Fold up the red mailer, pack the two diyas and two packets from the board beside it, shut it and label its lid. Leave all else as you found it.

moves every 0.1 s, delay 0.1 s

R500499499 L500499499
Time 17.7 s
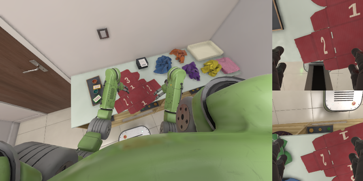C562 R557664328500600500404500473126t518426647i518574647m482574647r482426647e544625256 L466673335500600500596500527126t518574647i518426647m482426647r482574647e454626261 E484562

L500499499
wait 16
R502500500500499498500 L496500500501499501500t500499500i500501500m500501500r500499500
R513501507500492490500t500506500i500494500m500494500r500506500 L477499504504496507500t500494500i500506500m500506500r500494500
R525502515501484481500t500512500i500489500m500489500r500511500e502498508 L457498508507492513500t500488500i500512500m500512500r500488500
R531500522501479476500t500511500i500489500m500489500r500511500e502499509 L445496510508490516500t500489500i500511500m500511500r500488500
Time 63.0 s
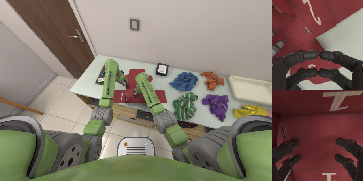C557 R512682355500600505400500502071t518456646i518543645m482543645r482457645e538619279 L474660375518596522416504553000t518510631i518494631m482494631r482509631e456622288 E500557

R499496513503500500500 L506511543503471492500t500495500
R498497514503500500500 L505518541504474493500t500499499i500504498m500504498r500497498
R498502513503500500500 L504527535504480494500t500498498i500505497m500505497r500496497
R498509511503500500500 L504533528504486495500r500495497
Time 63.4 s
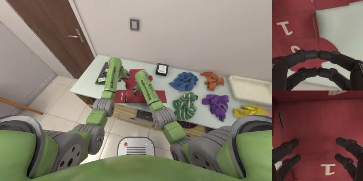C557 R511681361500600508400500502070t518457645i518543645m482543645r482457645e537617283 L476664394517593531402513515000t518507631i518494632m482494631r482507632e457617298 E500557

R498515507 L503536518504492497500
R498519502 L503535509
R499515499 L502527502501499500500r500496498
R501511497 Li500504498m500504498
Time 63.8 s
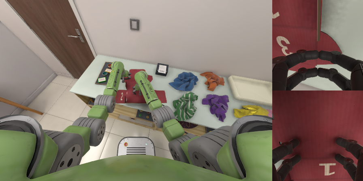C557 R510685364500599510400500502069t518457645i518542644m482543645r482457645e536618285 L477678403517591537402518502000t518507631i518495631m482495631r482507631e458617303 E500557

L501504500t500498499i500503498r500497498
Rt500501501
Ri500502502 Lm500503498
Lt500499499
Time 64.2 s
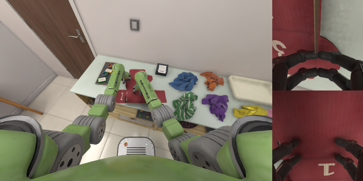C557 R510686366500599510400499502069t518457644i518542644m482543645r482457645e536618287 L478682404517591537402518502000t518507631i518495631m482495631r482507631e458617305 E500557

Rt500501501i500503502 L500501498499500500500
Rt500501501 L500502493493501500500r500497498
Ri500503502 L499503488488502500500
L499500488491502500500m500503498
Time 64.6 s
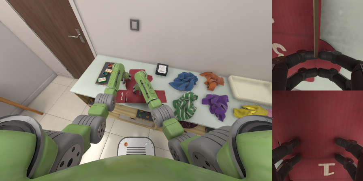C557 R510685366500599510400500502069t518457645i518542644m482543645r482457645e535618287 L478682402517593531402518502000t518508631i518495631m482495631r482507631e458616306 E500557

Ri500503502 L499497489
Ri500504503 L500493488501500500500
L500490487503500501500r500498498
L500487485505499500500t500496497i500508495m500508495r500493495
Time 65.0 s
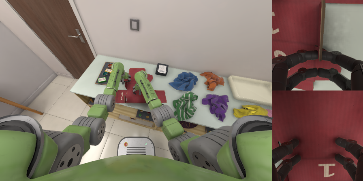C557 R510685365500600510400499501069t519457645i518542645m482543645r482457645e535618287 L477680397518594528402518502000t518508631i518496631m482495631r482507631e458616304 E500557

L500487482505499500500t500490493i500516489m500516489r500485490
R501512497i500505502 L499487478506499500500t500486490i500522483m500522484r500479485
Rt500500501 L500486478506499500500
L500489476506499500500r500479485
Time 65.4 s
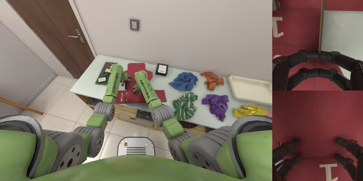C557 R510685365499600510400499501070t519457645i518544646m482543645r482457645e536618287 L477673391517591537402518502000t518506630i518498630m482496630r482506629e457622294 E500557

L500493475506499500500
L500497474506499500500t501487491i500520485
L499501474505499500500
Ri500503501 L499505473505499500500i500520485
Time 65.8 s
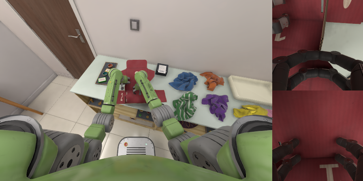C557 R510685366499599510400499501070t519457646i518544646m482543645r482457645e535618287 L477668383517587546402518502000t518506629i518497630m482496630r482506629e456628281 E500557

L499508473506499500500i500520484
Ri500502501 L499512473506499500500
Rt500499500 L499514476505499501500
L500514485
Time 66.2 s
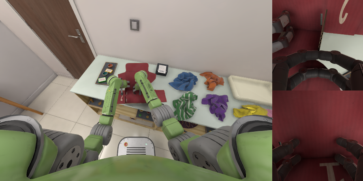C557 R510685366500599510400499502070t518458646i518544645m482543645r482457645e535618288 L476668373516583554402518502000t519506629i518496630m482496630r482506629e455633267 E500557

hold
hold
R502510496i500501500m500499499r500501499
R502501492500499499500t500505494i500494493m500494492r500507492
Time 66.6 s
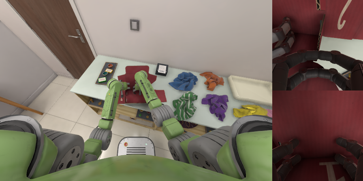C557 R510685366499599511400499502070t518457645i518543645m482543645r482457645e535618288 L476669371516582555402517502000t519506629i518496630m482496630r482506629e454635262 E500557

R501489487500498499500t500509489i500488486m500488486r500512486
R501474486500498500500t500513489i500489494m500491495r500509495
R503467487499498500500t500514496i500485498m500486498r500514498
R508467488498499500500t500495503i500500497m500501497r500499497
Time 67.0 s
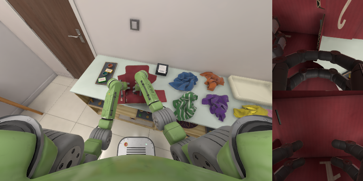C557 R510679361499599510400500499047t518469635i518532636m482532636r482468636e536618283 L476668370516582555402518502000t519506628i518496629m482496630r482506629e454635262 E500557

R513469489497500500500t500494500i500501494m500501494r500499494
R523475490496500499500t500495496
R533483491494500499500t500504494i500502500m500502500r500498500
R542494493494500500500t500509495i500490496m500489496r500510496
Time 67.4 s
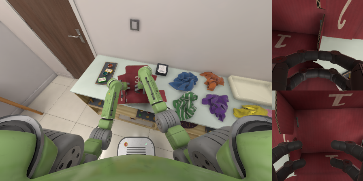C557 R517668356500600507400500499049t518466634i518531631m482531631r482469631e539615280 L477668370516582555402518502000t519506628i518496629m482496630r482506629e454635262 E500557

R542502495494500500500t500502497i500500499m500500499r500500499
R528504496t500499499
R511501499r500495501
hold
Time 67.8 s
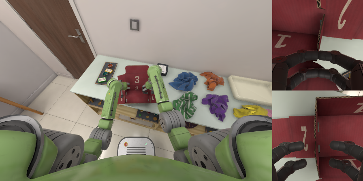C557 R531667354499600500400499499044t518470630i518530630m482529630r482471630e544613279 L476668370516582555402517502000t519506628i518496629m482496630r482506629e454635262 E500557

hold
R500511501t500501500i500497500m500497500r500503500
R501520501t500503500i500495500m500495500r500505500
R501523501t500505500
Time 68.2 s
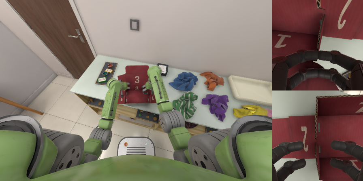C557 R531670354500600500400500499044t518470631i518530630m482529630r482471630e544614279 L476668370516582555402518502000t519506628i518496629m482496630r482506629e454635262 E500557

R501519501t500506500i500495500m500495500r500505500
R500516500i500495500m500496500r500505500
R499514500i500495500m500496500r500505500
R499514500t500502500i500495500m500496500r500505500
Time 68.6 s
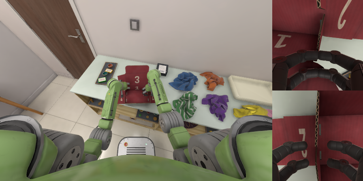C557 R531678354500600500400500499032t518476631i518523630m482524630r482477630e544617279 L476668370516582555402518502000t519506628i518496629m482496630r482506629e454635262 E500557

R499513500t500502500i500496500m500496500r500505500
R499508500t500503500i500496500m500496500r500505500
Rt500504500i500496500m500496500r500505500
Rt500504500i500496500m500496500r500505500
